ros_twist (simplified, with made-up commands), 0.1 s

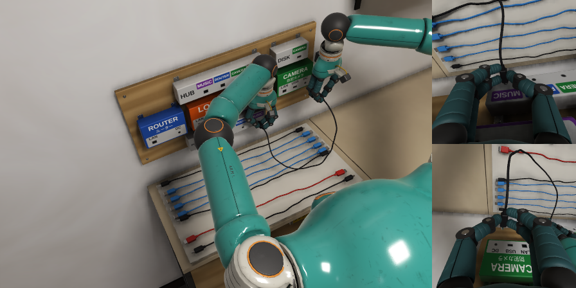R 498 -235 258, 10 -1 -99, -11 99 -2, 6, tips 0 -12 145, 12 11 147, -12 11 147. L 580 -67 155, 11 1 -99, 21 98 3, 6, tips 0 12 144, 12 -12 146, -12 -10 147. Base. Camera -198 363 980, 66 -23 -71, -42 -90 -11

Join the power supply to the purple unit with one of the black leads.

right_twist: {linear: {x: 0.000, y: 0.000, z: 0.000}, angular: {x: 0.00, y: 0.00, z: 0.00}}
right_gripper: {position: 0.000}
right_thumb: {thumb_x: 0.000, thumb_y: 0.000, thumb_z: 0.000}
right_index: {index_x: 0.000, index_y: 0.000, index_z: 0.000}
right_middle: {middle_x: 0.000, middle_y: 0.000, middle_z: 0.000}
left_twist: {linear: {x: 0.024, y: 0.004, z: 0.005}, angular: {x: -0.01, y: -0.03, z: -0.03}}
left_gripper: {position: 0.000}
left_thumb: {thumb_x: 0.000, thumb_y: 0.000, thumb_z: 0.000}
left_index: {index_x: 0.000, index_y: 0.000, index_z: 0.000}
left_middle: {middle_x: 0.000, middle_y: 0.000, middle_z: 0.000}
cmd_vel: {linear: {x: 0.000, y: 0.000}, angular: {z: 0.00}}
